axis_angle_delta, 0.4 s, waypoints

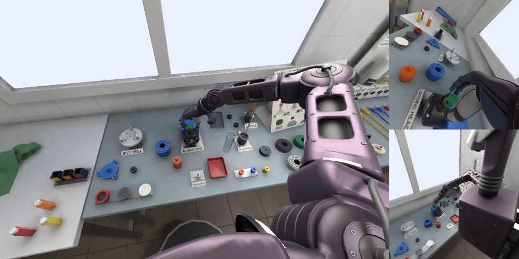R 505 -130 130, 0 0 -100, 50 86 0, 37, tips 13 14 105, 20 63 105, 5 63 105, -8 33 56, -18 33 50. Base. Head -18 52. Camera 123 -26 619, 59 -19 -79, -31 -95 0

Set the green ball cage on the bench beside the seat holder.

position: 0.0 0.0 0.0; rotation: -0.34 -0.92 0.18 0.2; gripper: 2.5; thumb: 0.0 0.6 -0.1; index: -0.1 -0.6 -0.1; middle: 0.0 -0.5 0.0; ring: 0.0 0.0 0.1; little: 0.0 0.0 0.0
base: 0.0 0.0 0.0
head: 0.1 -0.1
